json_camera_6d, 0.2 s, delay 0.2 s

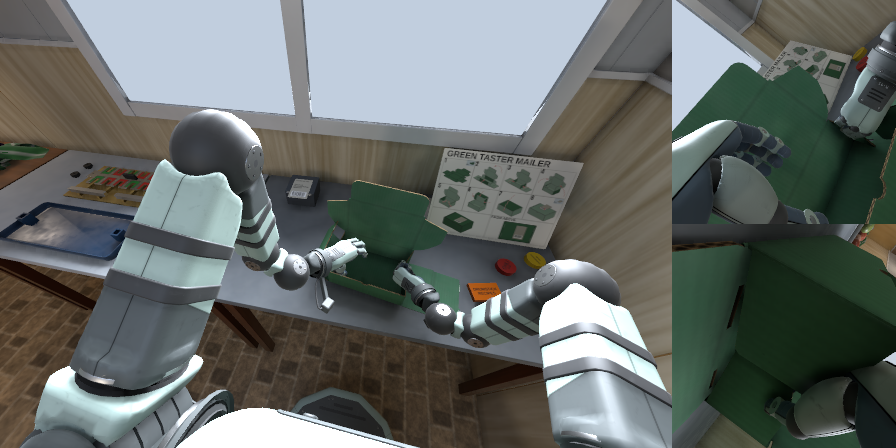R 220 129 728, 36 -44 82, -93 -28 26, 0, tips 14 39 102, 14 47 105, 6 38 52, -8 36 47. L 46 102 615, 32 38 87, -71 70 -4, 56, tips 13 -5 105, 18 -74 105, 4 -74 106, -10 -75 102. Base. Camera 697, 0 -65 -76
{"right": {"position": [0.220, 0.129, 0.728], "rotation": [-0.117, 0.853, 0.509, -0.925, -0.280, 0.256], "gripper": 0.000, "thumb": [0.014, 0.039, 0.102], "index": [0.014, 0.047, 0.105], "middle": [0.006, 0.038, 0.052], "ring": [-0.008, 0.036, 0.047]}, "left": {"position": [0.046, 0.102, 0.615], "rotation": [0.623, 0.602, -0.499, -0.712, 0.701, -0.043], "gripper": 0.056, "thumb": [0.013, -0.005, 0.105], "index": [0.018, -0.074, 0.105], "middle": [0.004, -0.074, 0.106], "ring": [-0.010, -0.075, 0.102]}, "base": [0.000, 0.000, 0.000]}

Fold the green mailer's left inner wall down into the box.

{"right": {"position": [0.220, 0.131, 0.729], "rotation": [-0.106, 0.843, 0.527, -0.924, -0.279, 0.261], "gripper": 0.000, "thumb": [0.017, 0.068, 0.082], "index": [0.021, 0.012, 0.080], "middle": [0.005, 0.038, 0.052], "ring": [-0.008, 0.037, 0.047]}, "left": {"position": [0.007, 0.064, 0.638], "rotation": [0.394, 0.711, -0.583, -0.880, 0.475, -0.017], "gripper": 0.057, "thumb": [0.013, -0.005, 0.105], "index": [0.018, -0.074, 0.105], "middle": [0.004, -0.074, 0.106], "ring": [-0.010, -0.075, 0.102]}, "base": [0.000, 0.000, 0.000]}
